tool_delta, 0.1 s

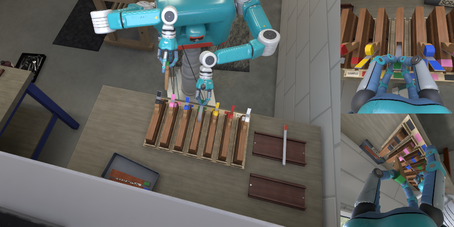R -68 835 643, -11 83 -54, 98 0 -20, 9, tips 0 -10 121, 76 0 122, 0 12 121, -75 0 122. L 95 979 515, -11 74 -66, -83 -43 -36, 6, tips 0 10 122, 10 0 122, 0 -10 121, -9 0 122. Base. Camera 1126, -6 90 43, 100 7 0

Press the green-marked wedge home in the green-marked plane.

R497512504500500500491t500528477i501500499m500461459r500500500 L500500485500500500518t500513501i513500501m500487501r487500501 B500500500
